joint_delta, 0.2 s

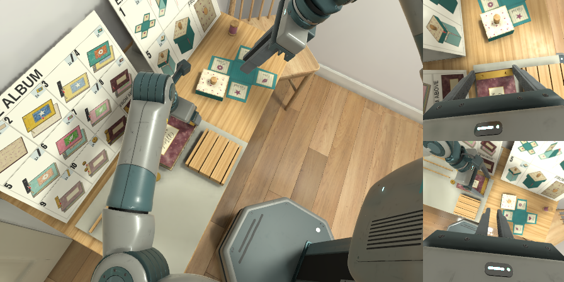R joints 109 43 -85 130 -87 91 71, 518 -161 266, 34 6 -94, 26 -96 3, 20. L joints 72 16 -72 88 -100 78 -19, 641 -71 50, 2 -42 -91, -100 -8 2, 109. Torso joints 639. Base. Camera 433 277 732, 11 -42 -90, -86 -50 13

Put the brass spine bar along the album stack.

L500501500501501501500511 B500500500
